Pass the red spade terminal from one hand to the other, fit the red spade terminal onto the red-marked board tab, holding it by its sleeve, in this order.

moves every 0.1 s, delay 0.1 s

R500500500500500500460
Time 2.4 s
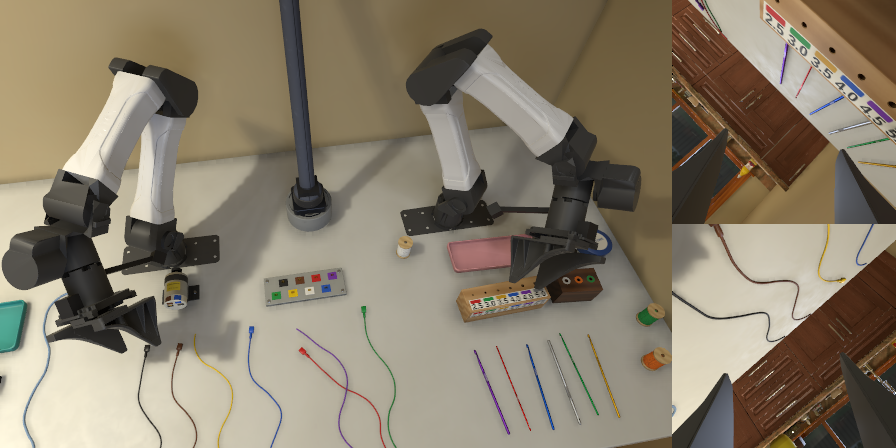C555 R419680317529562427589455498075 L581682343474555421579559516075

R505501502500498501460
R514503505501495503460
R526503506501490506479
R537503506501486509500
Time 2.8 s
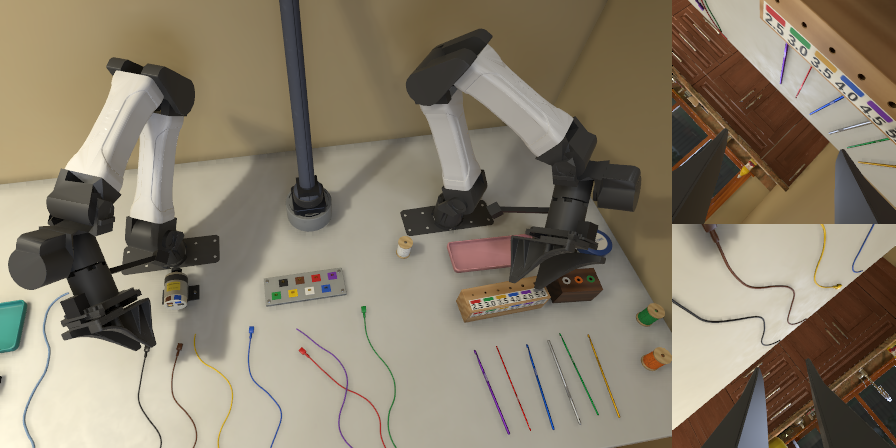C555 R423680317531562428591458502026 L581682343474555421579559516075

R543505506501485510500
R547506506501484511500
R549506505501484511500
R552504505501483510500
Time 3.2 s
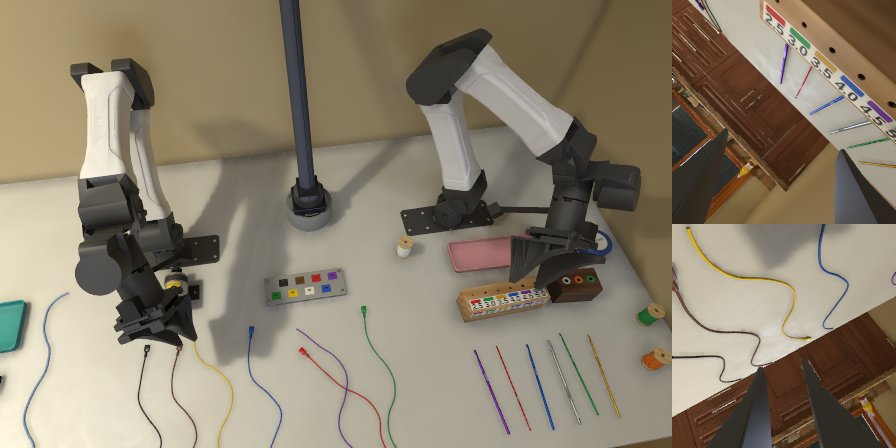C555 R440684320536569438593470521026 L581682343474555421579559516075

R552504505500483510500
R553506506500483510500
R550509506500484510500
R548512504500483510500
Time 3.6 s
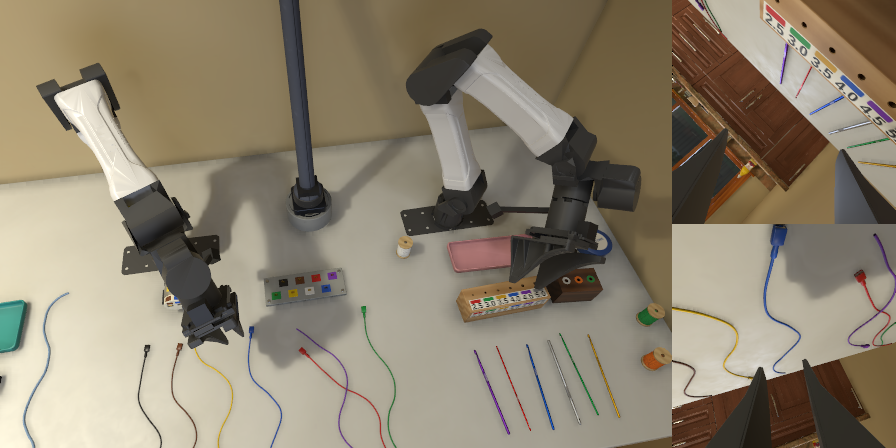C555 R460687323539576448589483542026 L581682343474555421579559516075

R542514503500483510500
R537516502501483510500
R532518502501483510500
R528520502501482510500
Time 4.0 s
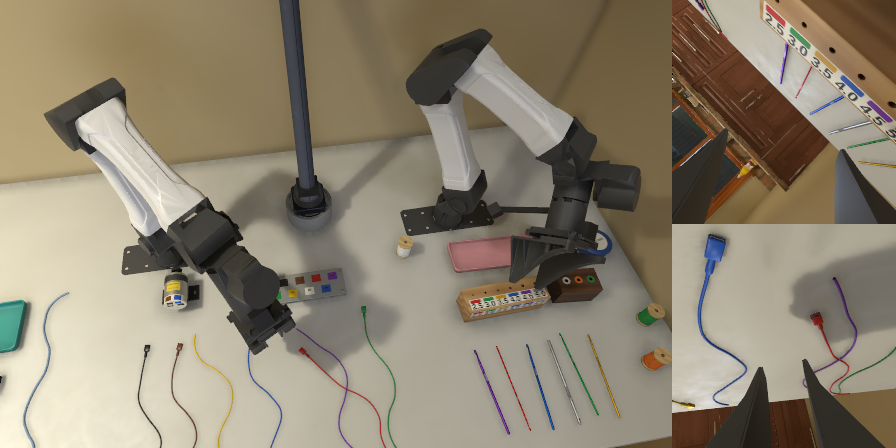C555 R476693325539582458579493561026 L581682343474555421579559516075

R520521503501485508500
R513522503501490506500
R507516502501494504500
R505508501
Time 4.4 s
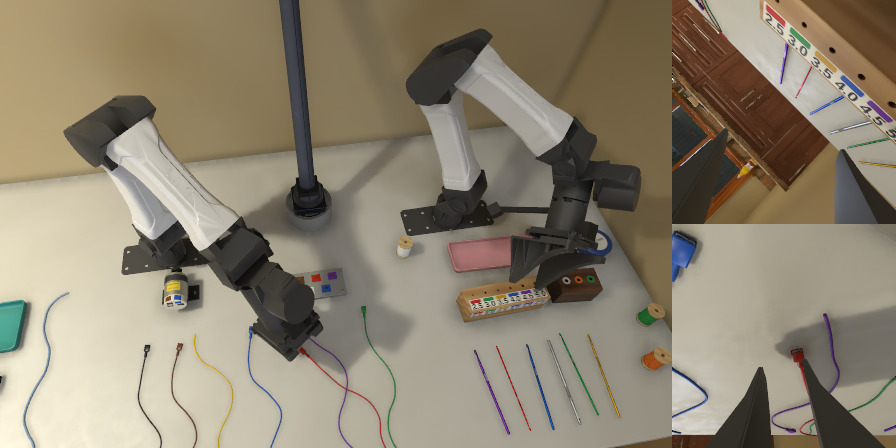C555 R481702326536587466568500573026 L581682343474555421579559516075

hold
hold
R509498497499500498500
R513496495498501497500
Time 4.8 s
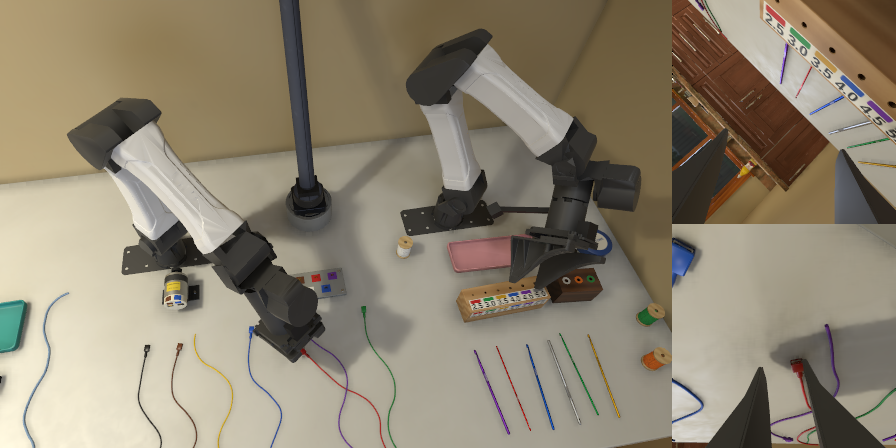C555 R482703326536587467567501574026 L581682343474555421579559516075

R515498496497500497500
R513503498497500498500
R509507499
R504509499499500500500
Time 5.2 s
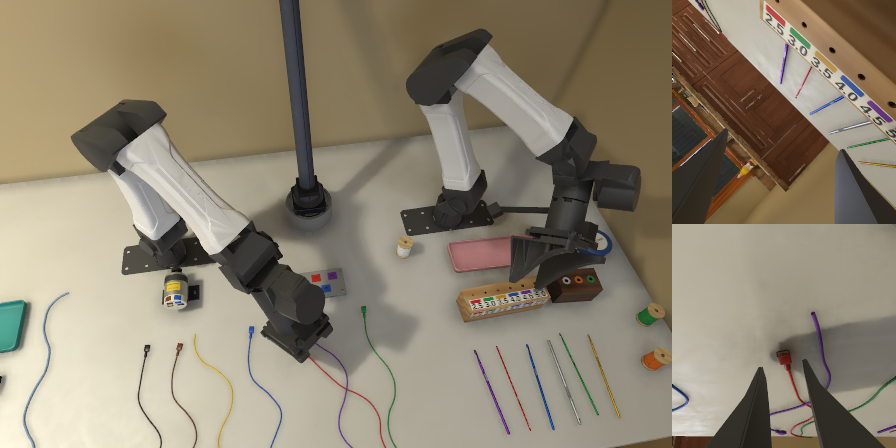C555 R486703326538585465567501574026 L581682343474555421579559516075

R500507500500500501500
hold
hold
R496503502500500501500
R495502503499500500500
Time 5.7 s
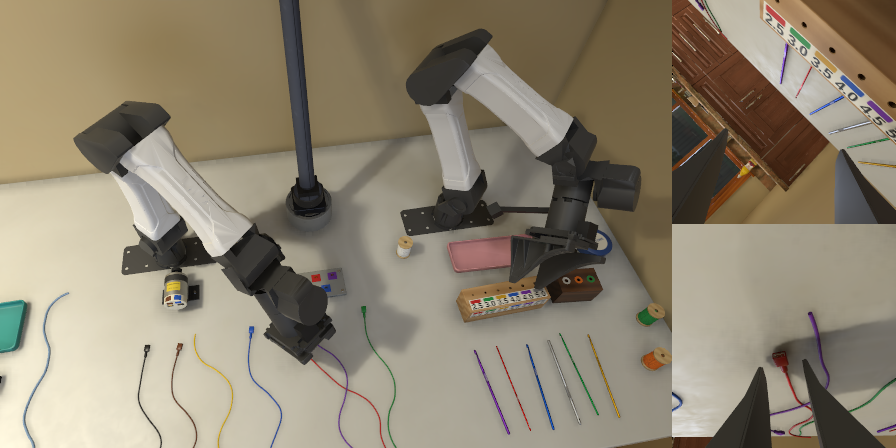C555 R487704325539585464567501574026 L581682343474555421579559516075

R495505504500500501500
R497507503
R499505501
hold
